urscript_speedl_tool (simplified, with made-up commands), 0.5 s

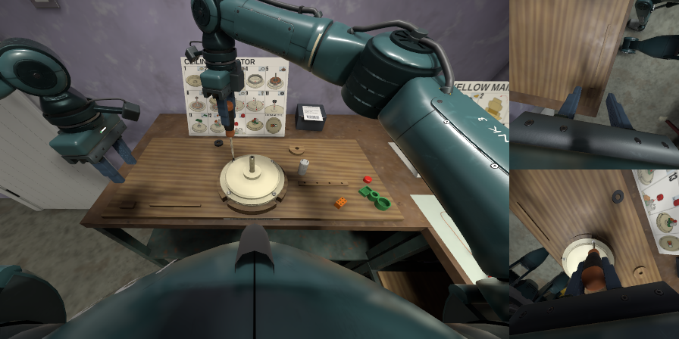R -70 243 406, 1 100 -1, 33 1 95, 29. L -301 289 262, 1 100 1, 0 1 -100, 46. Base. Head 0 48. Camera 462, 0 74 67, 100 0 0

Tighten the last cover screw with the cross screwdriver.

right: speedl(in_tool([0.000, 0.001, 0.000, 0.01, 0.00, 2.20]), a=5)
right: rq_move(252)
left: speedl(in_tool([0.000, 0.000, 0.000, 0.00, 0.00, 0.00]), a=5)
left: rq_move(147)
set_base([0.000, 0.000, 0.000])
set_head([0.00, 0.00])
